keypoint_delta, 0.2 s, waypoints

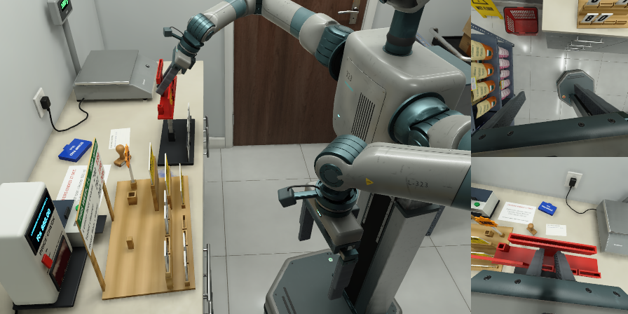R -253 697 1198, -57 82 -4, -8 0 100, 24. L 171 653 457, 0 100 0, -27 0 96, 128. Base. Camera 937, 1 64 77, 100 -1 0

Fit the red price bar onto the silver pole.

R500500500499500510501500490 L500500500501500499501500499 B500500500
